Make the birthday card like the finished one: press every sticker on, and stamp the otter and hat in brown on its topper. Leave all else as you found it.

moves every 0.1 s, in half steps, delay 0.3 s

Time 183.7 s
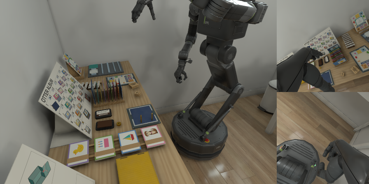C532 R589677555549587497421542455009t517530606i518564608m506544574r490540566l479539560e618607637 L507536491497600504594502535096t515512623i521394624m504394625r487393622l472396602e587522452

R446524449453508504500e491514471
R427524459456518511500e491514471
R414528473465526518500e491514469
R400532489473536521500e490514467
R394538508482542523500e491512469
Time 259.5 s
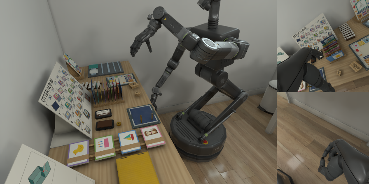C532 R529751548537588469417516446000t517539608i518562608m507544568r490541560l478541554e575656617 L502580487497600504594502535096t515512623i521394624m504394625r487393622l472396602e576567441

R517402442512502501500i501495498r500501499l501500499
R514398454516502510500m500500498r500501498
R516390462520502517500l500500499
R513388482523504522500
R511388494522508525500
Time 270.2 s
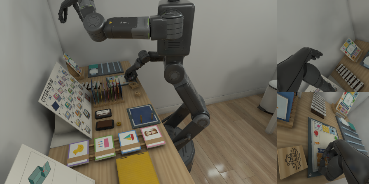C532 R480651529501600500404501527000t517539608i518561608m507544566r490542558l478541553e572613562 L404536510499600506598502483096t515512623i521394624m504394625r487393622l472396602e452535444

Rt500493500i499504500m500500502r500499502l500499501
Rt500493500i499501500m500499505
Rt500495499i500499500m500500506l500500502
R500492500m500500505r500500502l500500502
R500480500m500500504
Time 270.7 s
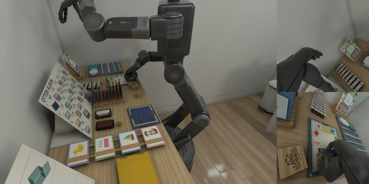C532 R480651529501600500404501527007t517532608i517565608m507544568r490541560l478540554e572613562 L404536510499600506598502483096t515512623i521394624m504394625r487393622l472396602e452535444

R507478496r500500502l500500502
R520488492r500500502
R522504491l501500502
R513512495r500500502e511494508
R504516498l500500502e503498510
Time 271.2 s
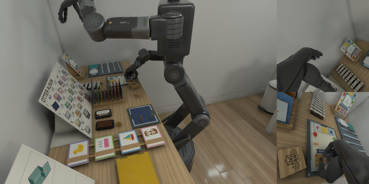C532 R482648528501600500404501527008t517530607i518564608m507543574r490541563l478540557e573613561 L404536510499600506598502483096t515512623i521394624m504394625r487393622l472396602e452535444

R502514499r500500502l500500501
R501510497r500499501
Rr500499501l501499501
hold
R504506498i499501502
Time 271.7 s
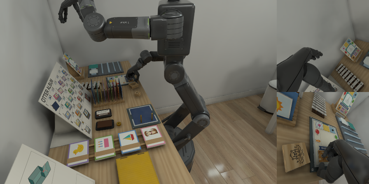C532 R483651528500600500404500527008t517530607i518563606m507543574r490541565l478540559e574612562 L404536510499600506598502483096t515512623i521394624m504394625r487393622l472396602e452535444

Ri499501503
R504504498i499502503
R504492498
R504480498
R500480500
Ri500500499
Ri500499499
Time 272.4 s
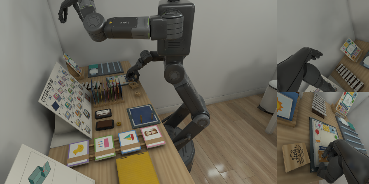C532 R484650528500600500404500527008t517530607i517564609m507543574r490540566l479539560e574613562 L404536510499600506598502483096t515512623i521394624m504394625r487393622l472396602e452535444

hold
Rt500500499
Rt501500501i500501502
Rt501494508i498509511
Rt502481517i497525517
Rt500468516i498534513
R502498499t498468508i500527504
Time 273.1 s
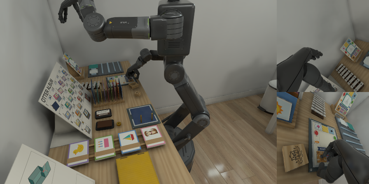C532 R483648528501600500404501527011t518529609i517567613m507543574r490540566l479539560e574613562 L404536510499600506598502483096t515512623i521394624m504394625r487393622l472396602e452535444

Rt498478500
R496506502t497488498i501521495
Ri500511497
Ri501510497
Ri501509497
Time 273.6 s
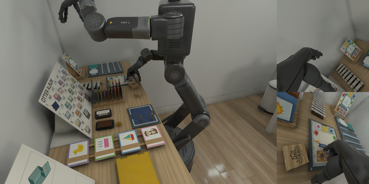C532 R484648528500600500404500527066t516490624i515599626m507543574r490540566l479539560e574613562 L404536510499600506598502482096t515512623i521394624m504394625r487393622l472396602e452535444

Ri500501500
R496488502t500504501i499493502
R490472507
R472460519500498500500t500505501i500494502
R449458536503494501500t500504501i500495501
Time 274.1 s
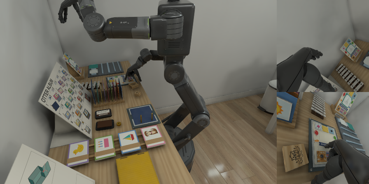C532 R483647528501600500404501527071t515489623i515606623m507543574r490540566l479539560e574613562 L404536510499600506598502483096t515512623i521394624m504394625r487393622l472396602e452535444

R427466554504490500500t500507502i500491502m500500498r500500499l500500499
R414478565504488500500t500501500i500499500m499500500r499500500l499500500e414506547
R405488570506486499500t500504501i500497501m500500499r500500499l500500499e411498555
R402496571506484499500t500505501i500497501m500500497r500500497l500500497
R402498571506482499500t500505501l501501497
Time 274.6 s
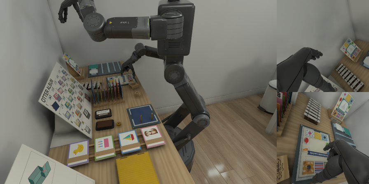C532 R470639538501600502402500521058t515497625i515595626m506543573r490540565l479539559e560615567 L404536510499600506598502483096t515512623i521394624m504394625r487393622l472396602e452535444

R404498571507482501500t500503500m500500497r500500497
R405496570507482501500m500500497r500500497l501501498
R405498570507482501500m500500497l500500498
R406498571509482500500m500500497r500501498l500500498
R407498569510482502500m500501498r500501498l500501498
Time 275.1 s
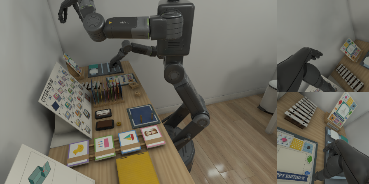C532 R445639556501600508400501506051t515502626i515592627m506543569r490540562l479540556e539611580 L404536510499600505598502483096t515512623i521394624m504394625r487393622l472396602e452535444

R407498569508480503500t500495499i500505498m500500507r500500506l500499505
R407498569508482503500t500497499i500504499
R407498569506482503500t500502500i500499500m500500503r499500503l500499503
R405498568506484503500t500499500i500501500m500500502r500500502l500500502
R407498569505486502500t500497499i500502499r500500501
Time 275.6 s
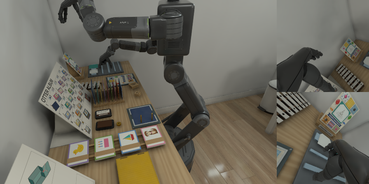C532 R420639575499599515400501490056t515498625i515596626m506543572r491540564l479539558e520603587 L404536510499600505598502483096t515512623i521394624m504394625r487393622l472396602e452535444

R413498563505488502500
R425498555505490502500
R442498539504492503500
R463498524504496503500
R484498508
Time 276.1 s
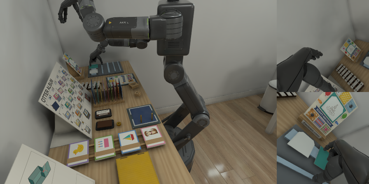C532 R397639592497598519402501478059t515496624i515597625m506543574r490540566l478539560e500590587 L404536510499600505598502483096t515512623i521394624m504394625r487393622l472396602e452535444

hold
hold
hold
hold
hold
